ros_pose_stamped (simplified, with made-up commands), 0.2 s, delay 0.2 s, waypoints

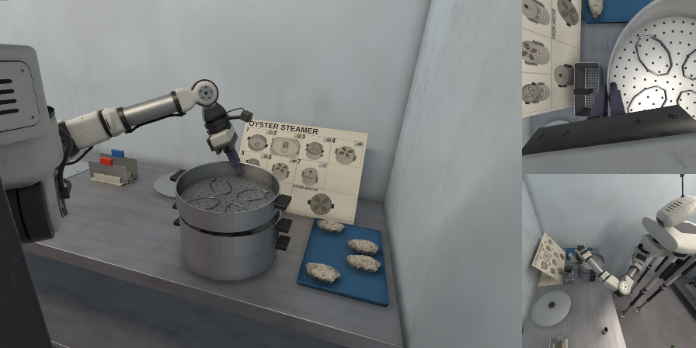R 766 -98 181, 12 -41 -90, -97 -26 -1, 6. Base. Camera 21 -374 483, 89 25 -37, 29 -95 6
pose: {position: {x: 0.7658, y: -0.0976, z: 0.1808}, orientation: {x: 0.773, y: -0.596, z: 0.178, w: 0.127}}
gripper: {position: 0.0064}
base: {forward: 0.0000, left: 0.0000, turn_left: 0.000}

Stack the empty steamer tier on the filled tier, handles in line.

pose: {position: {x: 0.7650, y: -0.0964, z: 0.1662}, orientation: {x: 0.794, y: -0.566, z: 0.149, w: 0.162}}
gripper: {position: 0.0002}
base: {forward: 0.0003, left: -0.0001, turn_left: 0.000}
